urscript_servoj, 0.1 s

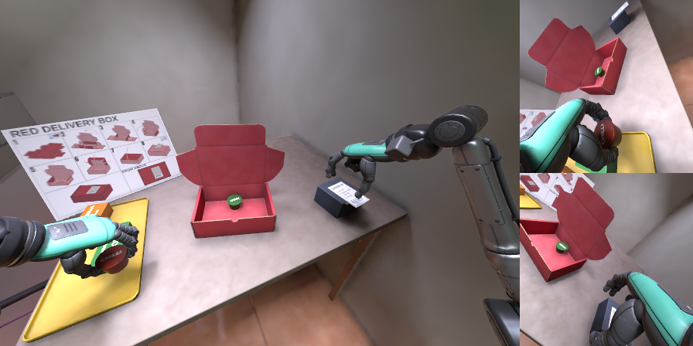R joints 30 47 11 125 62 -98 6, 467 -299 1022, 8 3 -100, 94 34 9, 70, tips 15 4 124, 24 89 125, 6 89 125, -10 41 66, -21 39 60. L joints 2 64 12 138 72 -75 -9, 399 240 929, 10 10 -99, -68 73 1, 42, tips 14 -22 124, 24 -77 125, 6 -81 125, -10 -42 56, -22 -41 51. Torso joints 219. Base. Head -10 26. Camera 159 -16 1287, 81 -16 -56, -18 -98 3
servoj([0.5268, 0.8150, 0.1911, 2.1831, 1.0788, -1.7092, 0.1044]) # right
rq_move(69) # right
set_thumb([0.015, 0.004, 0.124]) # right
set_index([0.024, 0.089, 0.125]) # right
set_middle([0.006, 0.089, 0.125]) # right
set_ring([-0.010, 0.041, 0.066]) # right
set_little([-0.021, 0.039, 0.060]) # right
servoj([0.0293, 1.1147, 0.2178, 2.4134, 1.2581, -1.3006, -0.1585]) # left
rq_move(143) # left
set_thumb([0.014, -0.022, 0.124]) # left
set_index([0.024, -0.077, 0.125]) # left
set_middle([0.006, -0.081, 0.125]) # left
set_ring([-0.010, -0.042, 0.056]) # left
set_little([-0.022, -0.041, 0.051]) # left
set_torso([0.219])
set_base([0.000, 0.000, 0.0000])
set_head([-0.1781, 0.4480])

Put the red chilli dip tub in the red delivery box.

servoj([0.5297, 0.8156, 0.1905, 2.1821, 1.0800, -1.7101, 0.1049]) # right
servoj([0.3659, 1.1328, -0.0663, 2.3532, 1.3154, -1.3261, -0.1589]) # left
rq_move(181) # left
set_thumb([0.016, -0.034, 0.122]) # left
set_index([0.023, -0.065, 0.123]) # left
set_middle([0.006, -0.080, 0.125]) # left
set_ring([-0.011, -0.042, 0.056]) # left
set_little([-0.021, -0.040, 0.051]) # left
set_base([0.000, 0.000, 0.0001])
set_head([-0.1752, 0.4501])
